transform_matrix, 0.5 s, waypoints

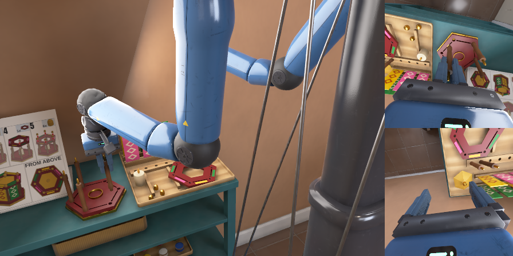R 554 -23 1004, 0 0 -100, 0 100 0, 94. L 407 391 953, 17 -2 -98, 6 100 -1, 14. Base. Camera -410 458 1450, 82 -36 -44, -42 -91 -5
right matrix: -1.000 0.000 0.000 0.554 0.000 1.000 0.000 -0.023 0.000 0.000 -1.000 1.004; gripper: 0.094
left matrix: -0.983 0.056 0.173 0.407 0.054 0.998 -0.016 0.391 -0.173 -0.007 -0.985 0.953; gripper: 0.014
base: 0.000 0.000 0.000

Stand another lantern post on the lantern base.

left matrix: -0.984 0.055 0.170 0.399 0.054 0.998 -0.010 0.404 -0.170 -0.001 -0.985 0.921; gripper: 0.000
